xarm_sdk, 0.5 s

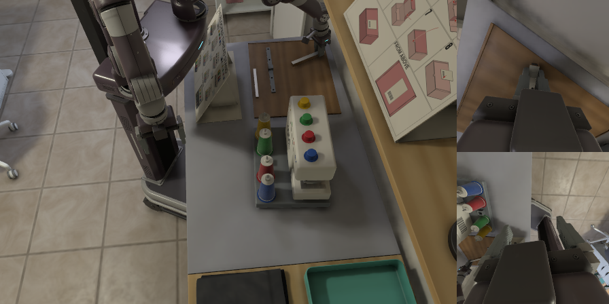R 247 -362 373, 0 0 -100, -77 -64 0, 94. L 499 542 25, 9 10 -99, 76 -65 0, 17. Base. Camera 683 -830 1226, -25 49 -83, 92 39 -5
right.set_servo_cartesian([246.7, -362.4, 372.9, -179.8, -0.1, -50.1])
right.set_gripper_position(850)
left.set_servo_cartesian([498.6, 542.1, 25.4, 179.9, -7.9, 49.1])
left.set_gripper_position(157)
base.move(0.0, 0.0, 0.0)

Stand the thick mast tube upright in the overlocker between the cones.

right.set_servo_cartesian([246.9, -362.0, 373.0, -179.8, -0.1, -50.1])
left.set_servo_cartesian([491.0, 532.7, 44.2, 179.8, -8.4, 48.9])
left.set_gripper_position(67)
base.move(0.0, 0.1, 0.0)
